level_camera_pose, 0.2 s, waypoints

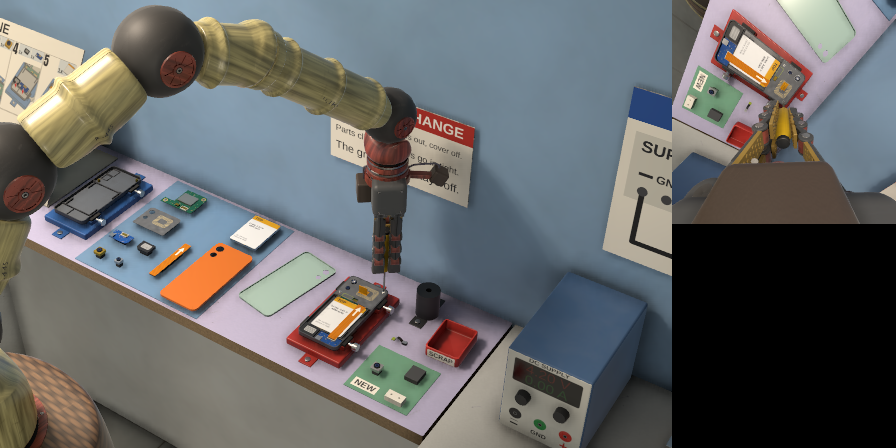R 81 1172 1384, 1 100 2, -7 -2 100, 15. Camera 1280, 0 62 78, 100 0 0
R520793596501600502493498600015

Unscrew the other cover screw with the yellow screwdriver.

R520793596501600502543498590000
